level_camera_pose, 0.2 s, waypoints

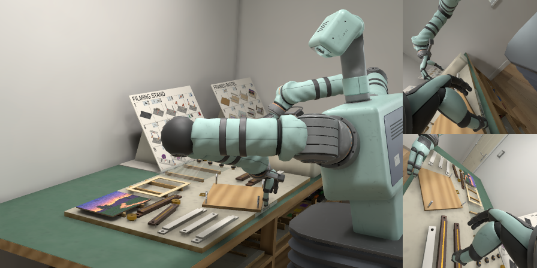R 222 429 1886, 0 100 0, -94 0 -34, 60, tips 13 3 105, 17 76 106, 4 76 105. L 220 513 1603, 10 97 23, -40 25 -88, 60, tips 12 -3 104, 18 -76 105, 3 -76 105. Base. Camera 560, 1 20 98, 100 -4 0
R555607721500600500406500466060t500500500i500500500m500500500 L555628651510597523460525412060t500500500i500500500m500500500 B500500500

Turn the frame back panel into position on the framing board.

Ri500500499 L554631651510597523460525411060
